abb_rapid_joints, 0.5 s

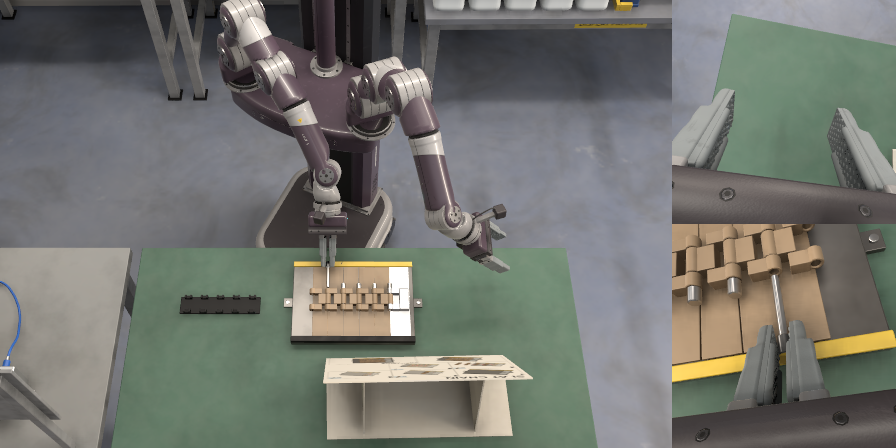R joints -58 18 83 27 -66 25 -92, 437 246 38, 65 30 -70, 42 -91 -1, 11. L joints 45 30 10 93 122 -48 111, 301 632 161, -29 61 -74, 91 42 -1, 77. Torso joints 675. Base. Camera 1252 697 1775, -46 -24 -86, -43 90 -2
T_ROB_R: MoveAbsJ [-57.7,18.1,83.4,26.6,-65.7,25.1,-92.0], vmax, fine, tool0;
T_ROB_R: g_MoveTo 11.2;
T_ROB_L: MoveAbsJ [45.2,30.2,9.7,92.6,121.7,-48.1,110.7], vmax, fine, tool0;
T_ROB_L: g_MoveTo 76.8;
Set_torso [675.3];
Set_base [0.0,0.0,0.0];

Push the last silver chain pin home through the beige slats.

T_ROB_R: MoveAbsJ [-56.7,21.5,79.6,26.3,-64.7,24.6,-93.8], vmax, fine, tool0;
T_ROB_R: g_MoveTo 0.2;
